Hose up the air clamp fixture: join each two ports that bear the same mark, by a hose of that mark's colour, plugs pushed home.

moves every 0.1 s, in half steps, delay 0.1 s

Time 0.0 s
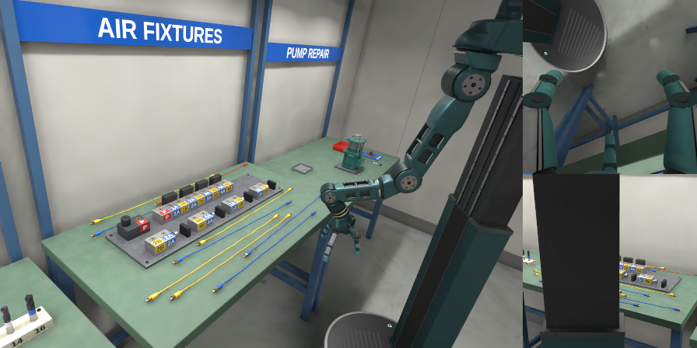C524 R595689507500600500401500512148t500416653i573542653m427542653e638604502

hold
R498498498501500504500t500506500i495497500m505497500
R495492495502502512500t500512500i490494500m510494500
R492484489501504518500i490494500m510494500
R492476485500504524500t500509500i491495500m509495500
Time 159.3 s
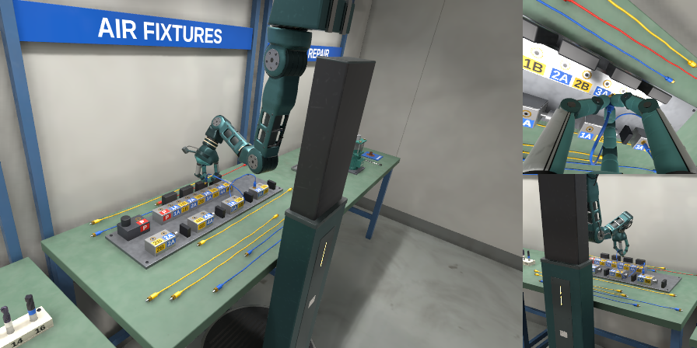C524 R459653558496598520557485581006t500491650i509505650m487507652e513607513

R509508493538428496500
R509508493538428496500
R507506493536428495500
R507504495533426493500
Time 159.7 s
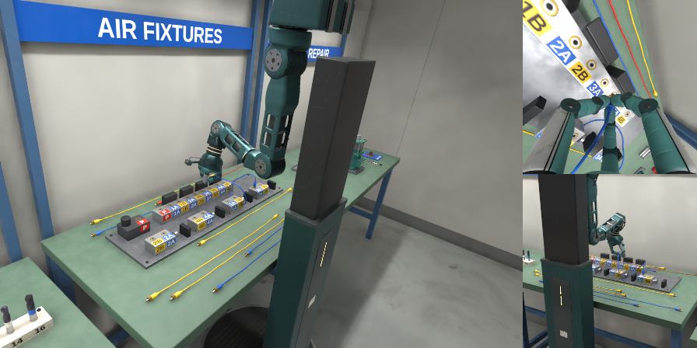C524 R460654557482589541511460591006t500491650i509505650m487507652e519607506

R508504497531424491500
R506502497529426490500
R504498499529426488500t500520487i474485479m530483477
R502496502526424484500
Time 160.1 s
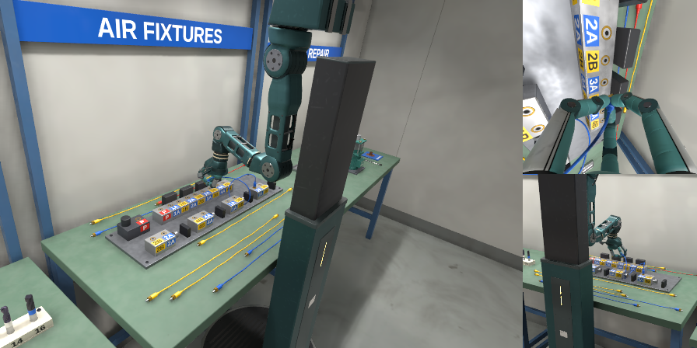C524 R461655557463581545463442573006t500491650i509505650m487507652e525607501

R500496502523424480500t500523484i471483475m533481473
R498494502523424478500t500526482i468482471m536479469
R497490505523426478500t500527481i467481469m537479467
R497488505521426477500
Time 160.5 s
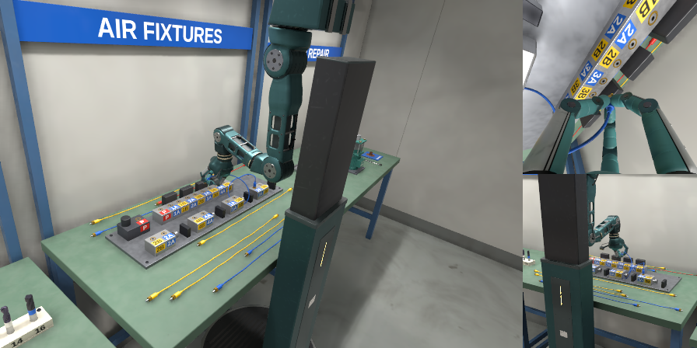C524 R461653557451580536425441530005t500491650i509505650m488507652e526607500

R495488505521426475500
R495488505520424473500
R493486507520424471500
R493486507518426471500
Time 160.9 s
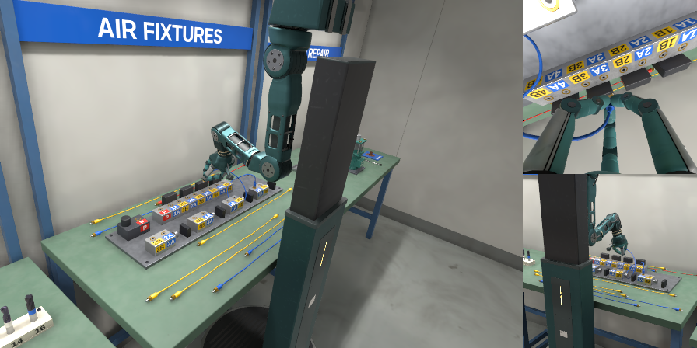C524 R460651558451584521413455478005t500491650i509505650m488507652e525607502

R491488507518428469500
R491490505518428469500
R490492503520428469500
R490494503520428469500
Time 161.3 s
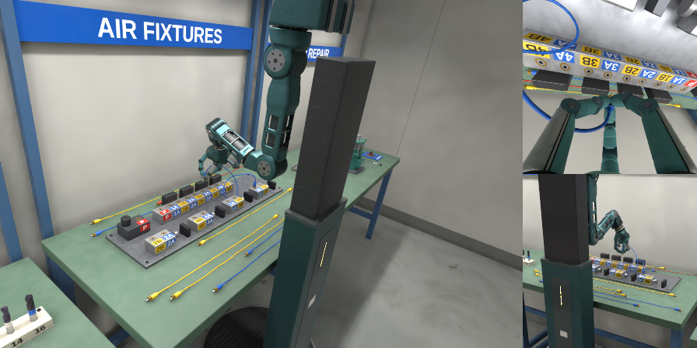C524 R459649559463592509431479431005t500491650i509505650m488507652e521607505

R491498505519428467500
R490508503518432469500
R490520503518440471500
R492536501513458480500
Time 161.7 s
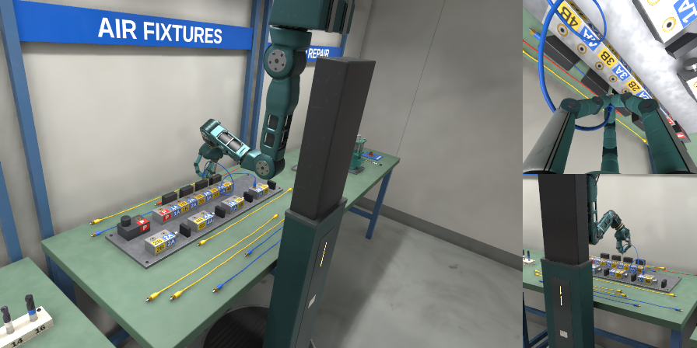C524 R457649560480598508471502404005t500491650i509505650m488507652e519607506

R496546501506476489500t500525483i469482472m535480470
R500546500503490495500t500520488i475485480m529483478
R500534500502496498500t500518488i476486481m528484479
R500520500
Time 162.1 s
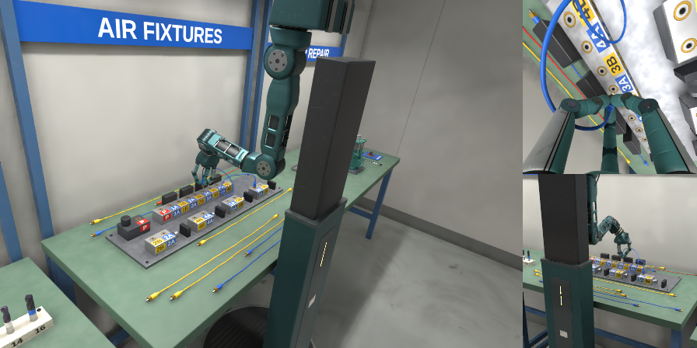C524 R456658560487599510488509401006t500491650i509505650m487507652e520607506

R500510500t500519488
hold
hold
hold
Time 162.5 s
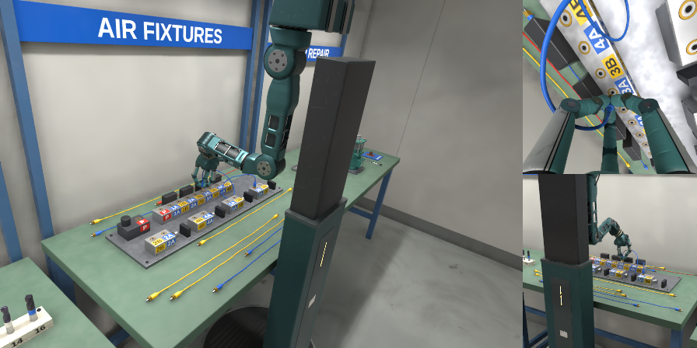C524 R456660560487599510488509401006t500491650i509505650m487507652e520607506

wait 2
R502502502501500508500
R504502501502500514500
R504502501
R500502500501500504500
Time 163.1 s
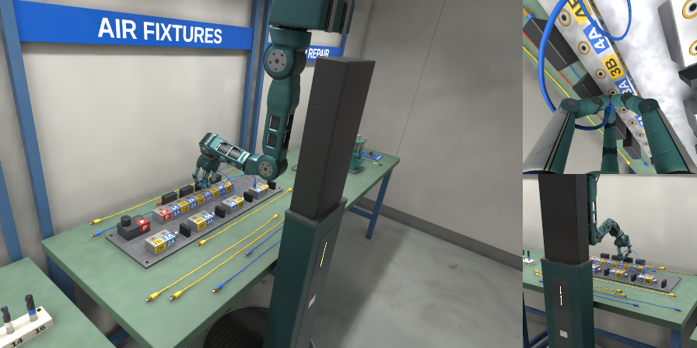C524 R457661560482598511488509401006t500491650i509505650m487507652e522607504

R498504500
R498506500
R500508500
R500508500
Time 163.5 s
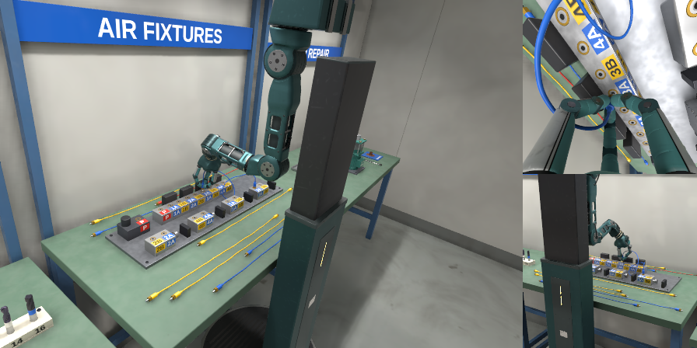C524 R457661560481597511487509401006t500491650i509505650m487507652e523607504

R500508500t500522486i472484477m531482475
Rt500524483i469482473m534480471
Rt500527480i467481469m537479466
hold
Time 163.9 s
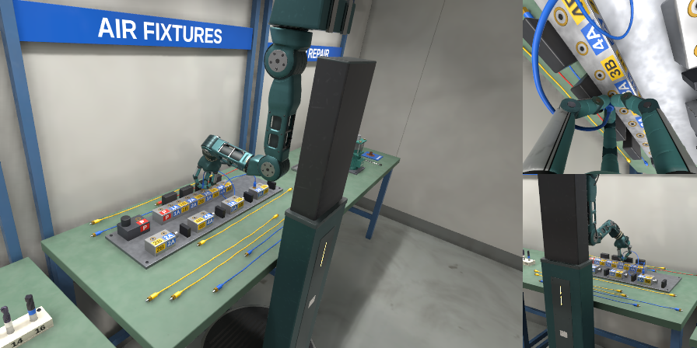C524 R457662560480597511487509401006t500491650i509505650m487507652e523607504

hold
R498512502
R498516502
R498520500
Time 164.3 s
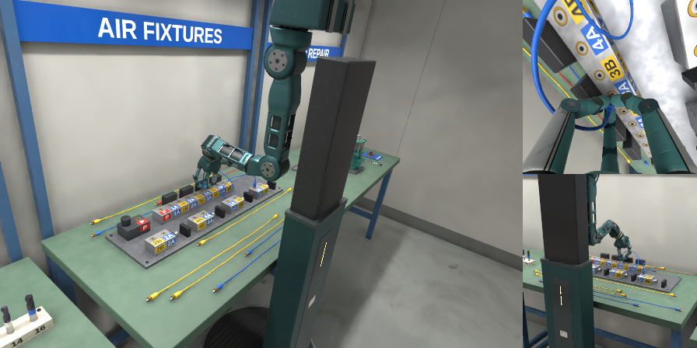C524 R457662560480597511487509401005t500492650i509505650m488507652e523607504

R498526502
R498528502
R498530502
R498530502
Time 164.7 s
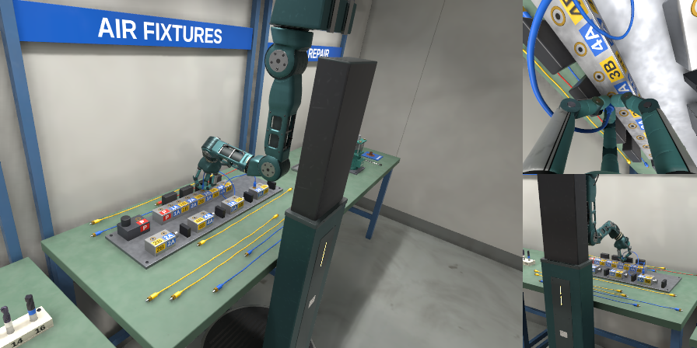C524 R457663560480597512487509401005t500492650i509505650m488507651e523607504

hold
hold
hold
hold
hold
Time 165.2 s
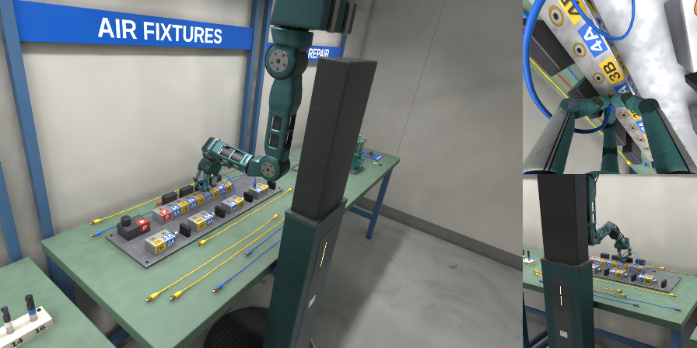C524 R457664561480597511487509401005t500492650i509505650m488507651e523607504

R498516500
R498506500
R498500500
R498496500
hold
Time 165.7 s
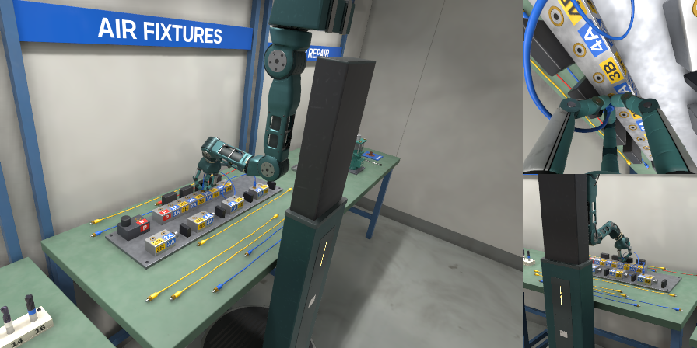C524 R457664561481598511487508401005t500492650i509505650m488507651e523607504

hold
hold
R500498500t500524484i470483474m534480472
R502498500t500511493i483490488m521488486
R504498497t500496501i501500500m503498498
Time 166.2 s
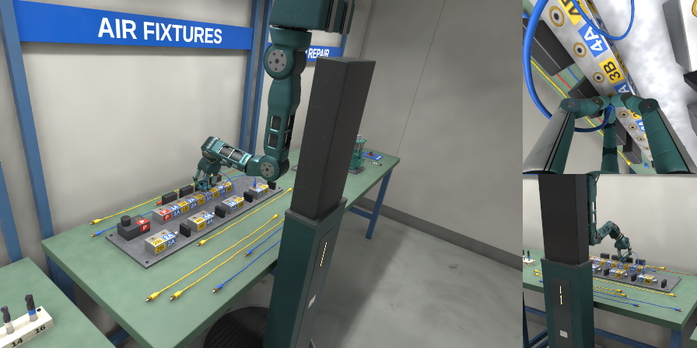C524 R457664561481598511487508401005t500491650i509505650m488507651e523607504

R504494497t500491503i506504503m497501501
R504478497t500487503i511506503m494504501
R504456497t500487502i511506502m493504500
R511430492t500490501i506503501m495503500
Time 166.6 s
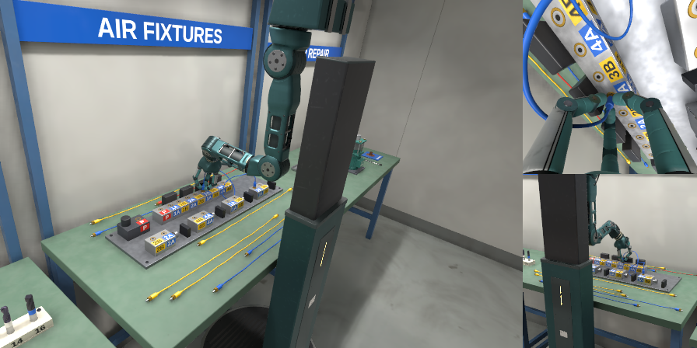C524 R457662560481597511487509401017t500483652i514508652m485509652e524607504

R521408491t500494500i501501500m499501500
R535396515510502497500t500500499
R546394550519506493500t500504499
R548402580527510492500
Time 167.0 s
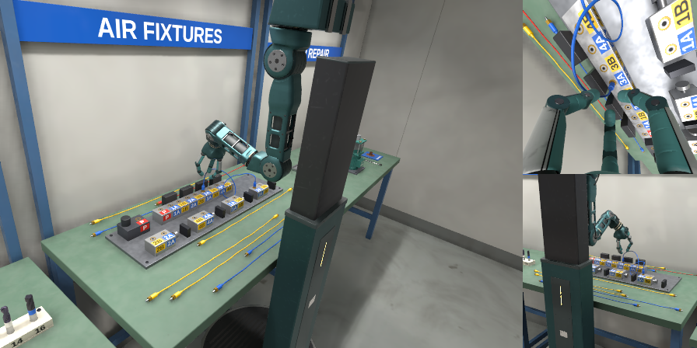C524 R461644560481597514487512402030t500474653i519511653m481511653e525607503

R545412599531510489500t500503500
R542416609533510489500
R543420611535512489500t500501500
R545424611534512487500
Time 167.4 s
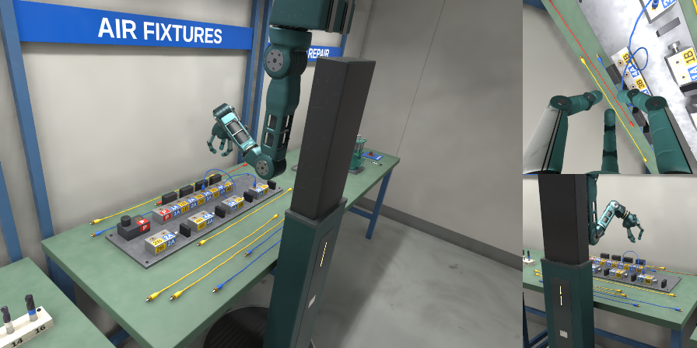C524 R471624580488593535482532407027t500478652i519511653m481511653e519607506

R545424611534512487500
R543424613534512487500
R543426611534512487500
R540428607532510487500
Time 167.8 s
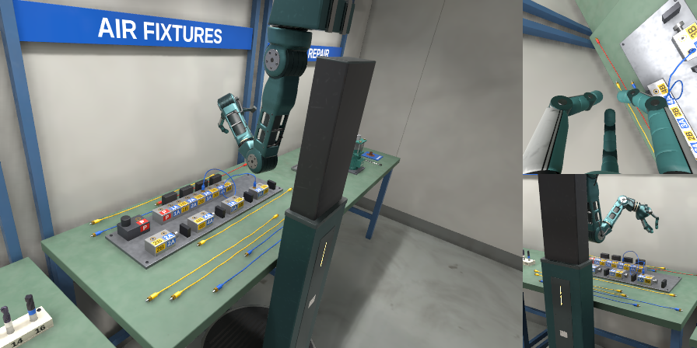C524 R480608604500583556478555419027t500479652i519511653m481511653e512606515

R539432601530508487500
R533440586527508490500
R529452571521506493500
R520464552515504494500
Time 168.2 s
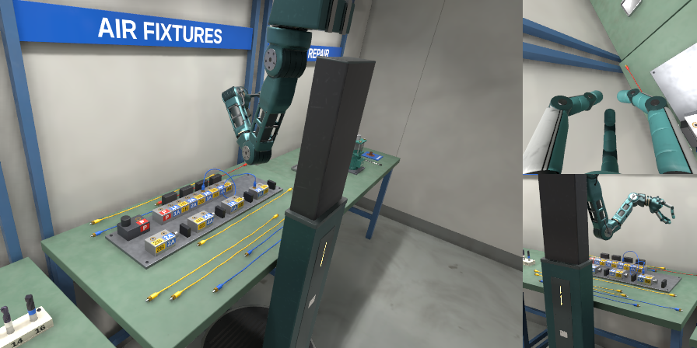C524 R489593626511569572479572434027t500479652i519511653m481511653e508604526

R513474536511502494500
R507486519
hold
hold
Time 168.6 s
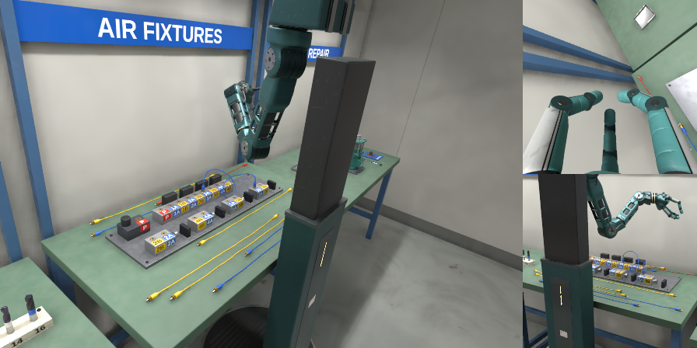C524 R492587634515562577480578441027t500479652i519511653m481511653e506602531

hold
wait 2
R498506500
R500516500e500516500
R500528500e500530500
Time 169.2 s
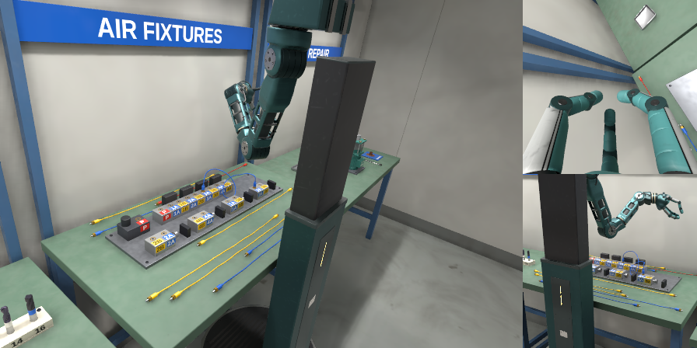C524 R492588634514562577480578441027t500479652i519511653m481511653e506602531

R500538500e500540500
R500544500e502542498
R500554500e503546493
R500548500e501544496
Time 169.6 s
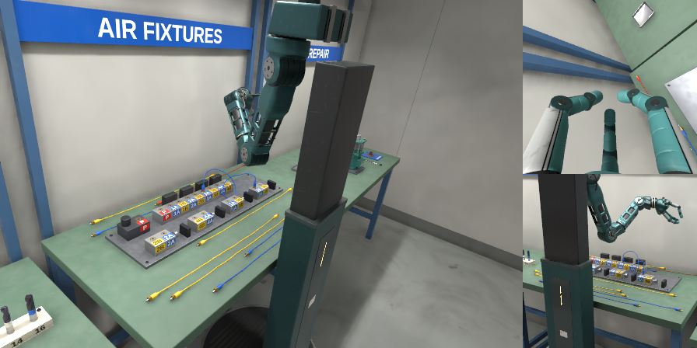C524 R492595634514562577480578441027t500479652i519511653m481511653e507610531

R500542500e500542500
R500540500e500542500
R498544500e500542500
R498542500e500542500
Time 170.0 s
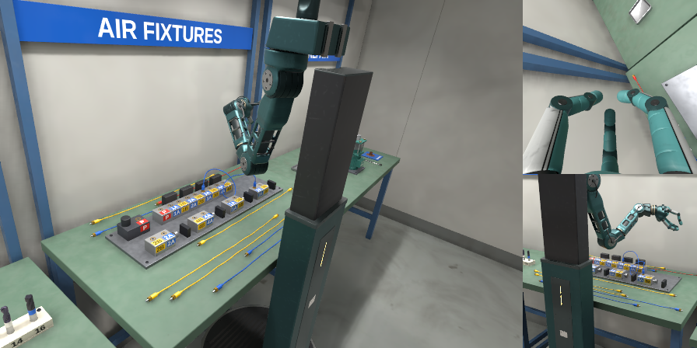C524 R492605634514562577480578441027t500479652i519511653m481511653e507619530

R500542500e500542500
R500538500e500542500
R500542500e500542500
R500540500e500542500
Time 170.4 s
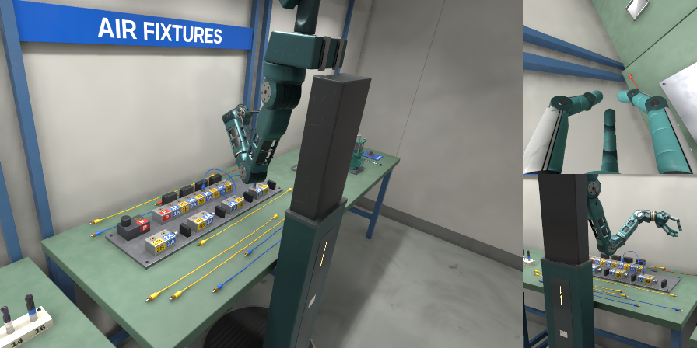C524 R492614634514562577480578441027t500479652i519511653m481511653e507627530

R500542500e500542500
R500540500e500542500
R500540500e500542500
R500540500e500542500
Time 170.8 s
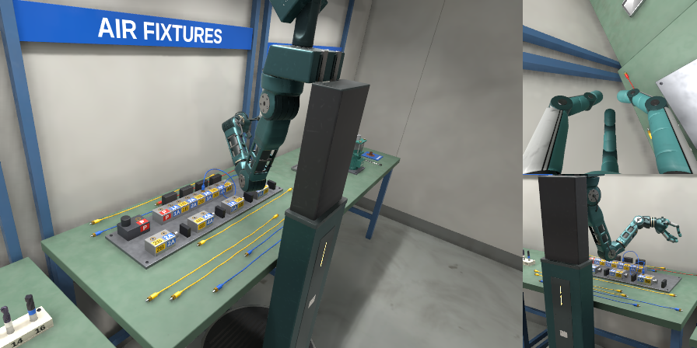C524 R492623634514562577480578441027t500479652i519511653m481511653e507636530

R500540500e500542500
R500540500e500542500
R500540500e500542500
R500536500e498542502
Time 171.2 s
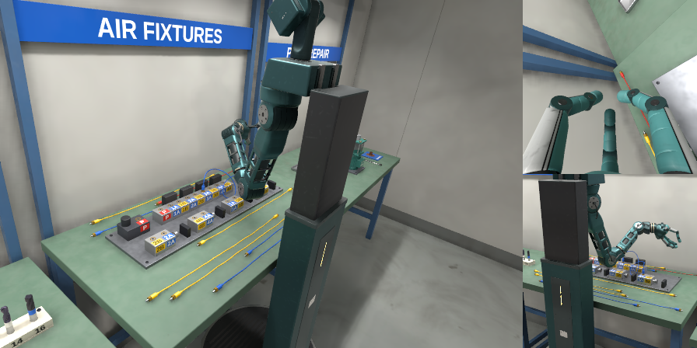C524 R492631634514562577480578441027t500479652i519511653m481511653e507645530

R500528500e497538505
R500516500e499524504
hold
hold
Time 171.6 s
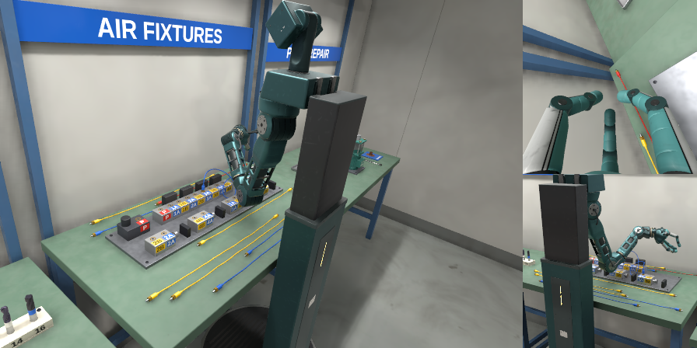C524 R492637634514562577480578441027t500479652i519511653m481511653e506652531

hold
hold
hold
R498498516500502500500
R498498539498506498500
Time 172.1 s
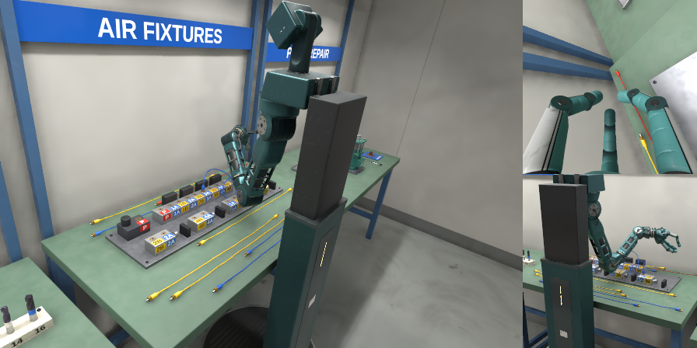C524 R492637634514562577480578441027t500479652i519511653m481511653e506652531

R496518571497510496500
R496544596497512494500
R501572605499510492500
R507588602501506492500
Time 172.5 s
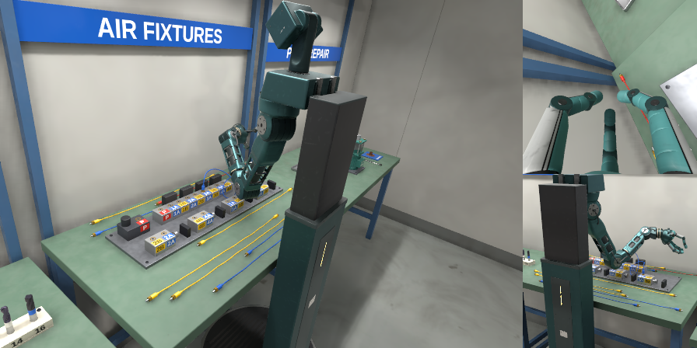C524 R491641647521563575478578441027t500479652i519511653m481511653e502648541

R517600574509496493500
R523602545513490494500
R519596519510488497500
R512578510506490499500
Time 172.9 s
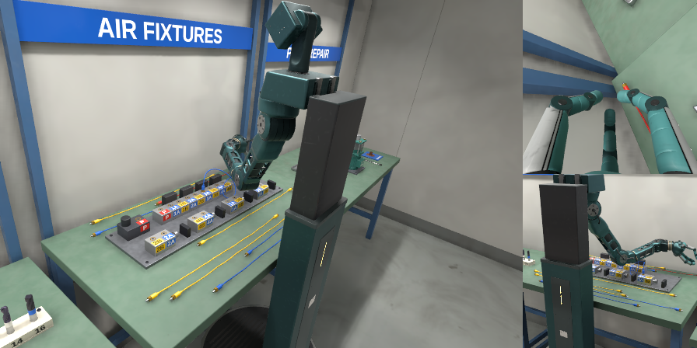C524 R495660664524558578483581445026t500479652i519511653m481511653e503644548

R505554507
R503534506
R501516504
R500508502
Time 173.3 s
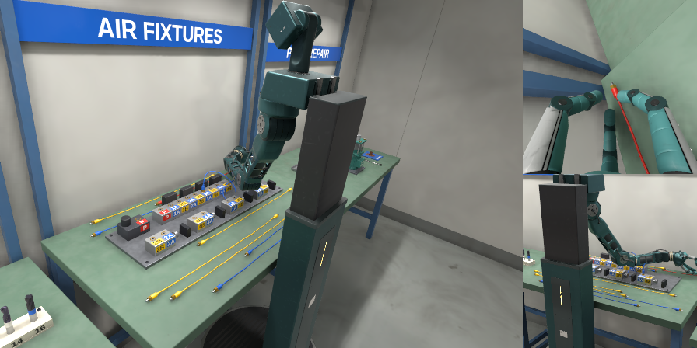C524 R496672666521556580485583446026t500479652i519511653m481511653e504644549

hold
R500500500
hold
hold
R503510518
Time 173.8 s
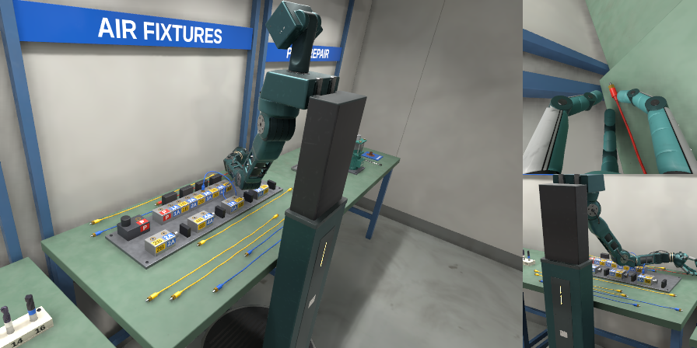C524 R496673666521556580485583446026t500479652i519511653m481511653e504643549

R507518535500500498500
R508522537
R506522527
R504516516
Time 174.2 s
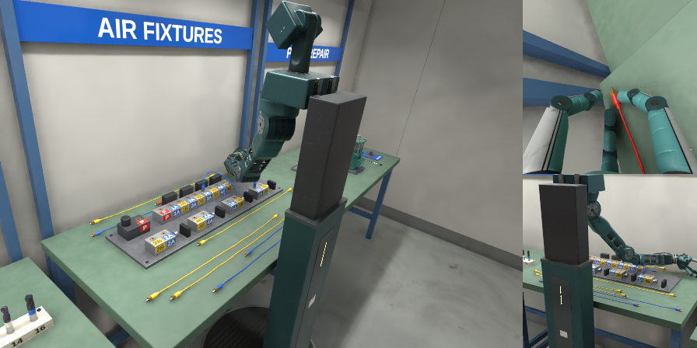C524 R497677672522556580486583446026t500479652i519511653m481511653e503638556

R503508508t500502500i497498500m503499500
R502506500t500505500i495497500m504498500
R500506498m504498500
Rt500505500i495497500m504498500
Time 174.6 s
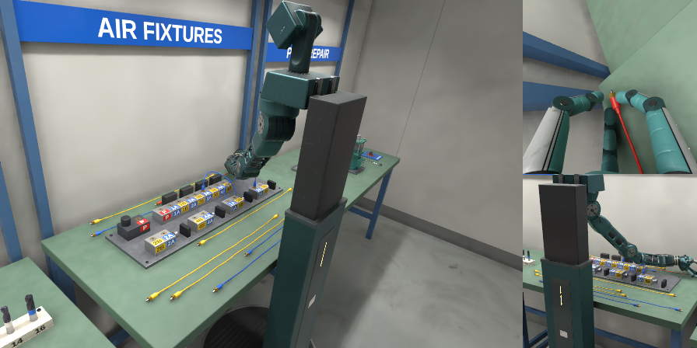C524 R498678673522556580486583446019t500482652i515509653m484509652e502635560

R500506498t500501500i499499499m501500500
Rt500503498i495497497m504498498
Rt500505497i491495495m508495496
R500504500t500506496i490494494m509495494
